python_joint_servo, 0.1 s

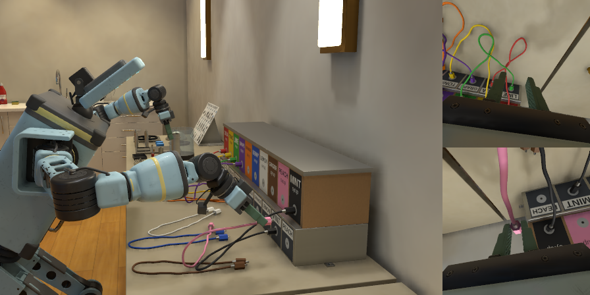R joints 116 77 -79 99 -110 53 -153, 625 -485 158, 72 0 -70, 0 100 0, 19. L joints 150 82 -94 105 94 -96 24, 477 484 229, 26 0 -96, -1 100 -1, 38. Torso joints 311. Base. Camera 309 -1543 557, 19 96 -19, 98 -20 -1
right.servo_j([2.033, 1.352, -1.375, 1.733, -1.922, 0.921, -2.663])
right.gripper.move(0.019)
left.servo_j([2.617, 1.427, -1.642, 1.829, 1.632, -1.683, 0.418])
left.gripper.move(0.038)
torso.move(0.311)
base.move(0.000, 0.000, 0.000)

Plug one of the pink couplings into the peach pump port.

right.servo_j([2.034, 1.338, -1.491, 1.733, -1.985, 0.813, -2.598])
right.gripper.move(0.000)
left.servo_j([2.623, 1.425, -1.637, 1.825, 1.635, -1.691, 0.417])
torso.move(0.308)
